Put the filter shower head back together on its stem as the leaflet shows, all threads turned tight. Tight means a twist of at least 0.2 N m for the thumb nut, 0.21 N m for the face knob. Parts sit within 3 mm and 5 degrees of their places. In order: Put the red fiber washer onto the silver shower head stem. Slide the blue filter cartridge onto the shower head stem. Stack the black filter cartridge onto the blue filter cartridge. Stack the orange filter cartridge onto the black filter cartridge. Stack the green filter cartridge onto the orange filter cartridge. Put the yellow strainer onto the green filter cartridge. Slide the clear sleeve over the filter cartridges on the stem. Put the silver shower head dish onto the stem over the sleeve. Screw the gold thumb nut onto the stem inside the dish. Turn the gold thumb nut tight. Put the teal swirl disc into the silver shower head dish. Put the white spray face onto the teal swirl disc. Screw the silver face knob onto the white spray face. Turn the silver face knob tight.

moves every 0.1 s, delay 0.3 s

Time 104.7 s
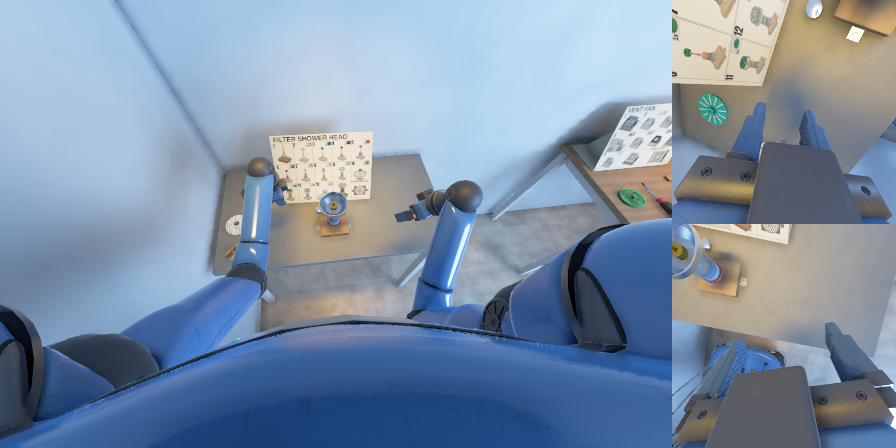C561 R560657348480590539589500545094e554648261 L442682379502596529537526411042e443637283

L469512505506469490500
L469512504506468490500
L468512504506468491500
L468513504506469491500
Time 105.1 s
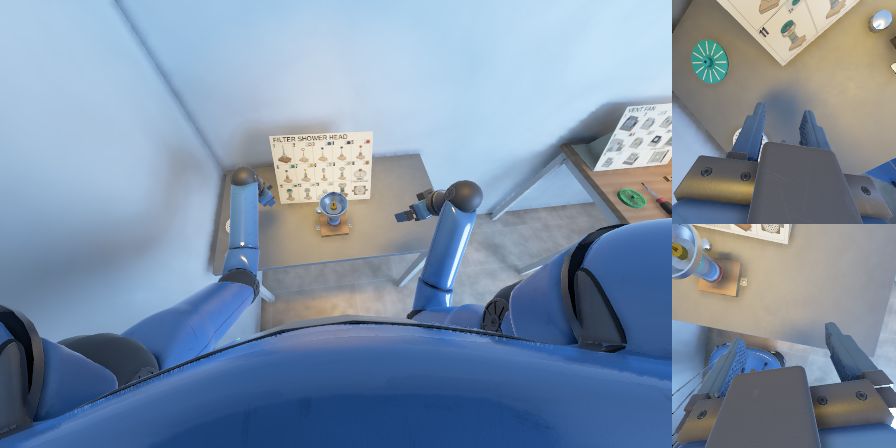C561 R560657348480590539589500545094e554648261 L428687381500593537578523442042e438638280

L468514504506469490500
L469514504506468490500
L470513504505469491500
L475511503505475493500
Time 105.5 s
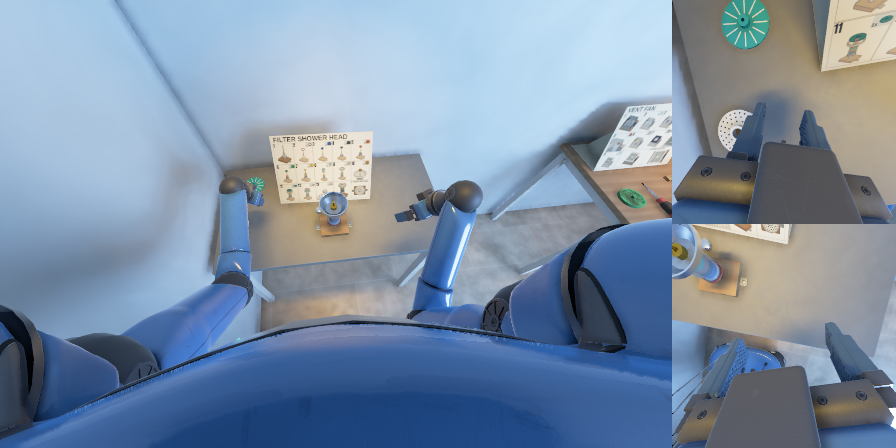C561 R560657348480590539589500545094e554648261 L412694383493589545599511494042e435638279

L481508502504482495500
L491505501502490497500
hold
hold
